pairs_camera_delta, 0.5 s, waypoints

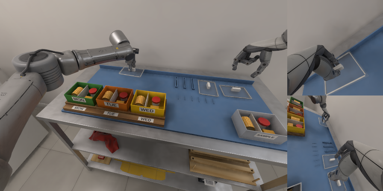R 424 -104 522, 1 74 67, -57 -55 61, 36, tips 13 15 134, 16 87 136, 7 47 80, -11 43 71. L -78 -178 804, 0 74 67, -21 66 -72, 9, tips 16 -36 134, 27 -60 136, 6 -61 135, -11 -46 61. Base. Head 0 42. Camera 490, 0 -74 -67

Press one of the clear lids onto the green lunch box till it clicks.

R: position x=+0 y=+0 z=+0 grip=-1 thumb thumb_x=+0 thumb_y=+0 thumb_z=+0 index index_x=+0 index_y=+0 index_z=+0 middle middle_x=+0 middle_y=+0 middle_z=+0 ring ring_x=+0 ring_y=+0 ring_z=+0 | L: position x=-61 y=+1 z=-83 rotation rx=+0.3 ry=-0.1 rz=+0.1 grip=-9 thumb thumb_x=+2 thumb_y=-22 thumb_z=-8 index index_x=-4 index_y=+12 index_z=-5 middle middle_x=-1 middle_y=+9 middle_z=-4 ring ring_x=+0 ring_y=+0 ring_z=-1 | base forward=+0 left=+0 turn_left=+0.0
